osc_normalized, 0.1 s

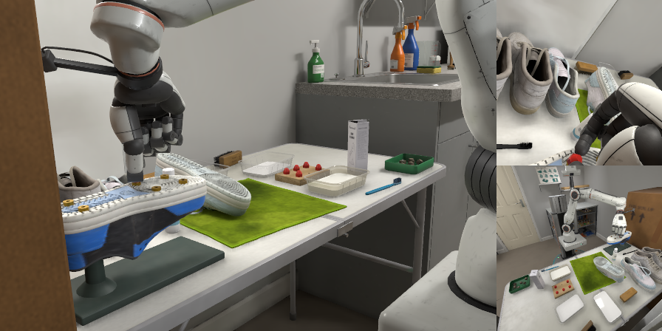R 550 321 858, 4 -2 -100, 75 -66 4, 2, tips 25 49 155, 26 81 157, 9 64 89, -14 61 80, -32 60 72. Base. Camera -112 767 1072, 66 -71 -24, -74 -67 -3

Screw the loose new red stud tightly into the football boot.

[-0.004, 0.001, 0.000, 0.001, 0.000, -0.253, 0.99, 0.000, 0.000, 0.000, 0.000, 0.000, 0.000, 0.000, 0.000, 0.000, 0.000, 0.000, 0.000, 0.000, 0.000, 0.000, 0.000, 0.000, 0.000]
